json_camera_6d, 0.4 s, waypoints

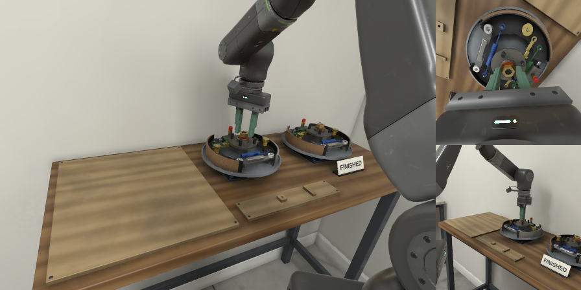R 80 -43 753, -9 90 44, -84 -30 46, 33. Base. Camera 386, 9 -90 -43
{"arm": {"position": [0.080, -0.043, 0.753], "rotation": [-0.540, 0.326, -0.776, -0.837, -0.303, 0.455], "gripper": 0.033}, "base": [0.000, 0.000, 0.000]}

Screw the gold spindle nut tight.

{"arm": {"position": [0.080, -0.042, 0.753], "rotation": [-0.066, 0.430, -0.900, -0.994, -0.106, 0.023], "gripper": 0.000}, "base": [0.000, 0.000, -0.001]}
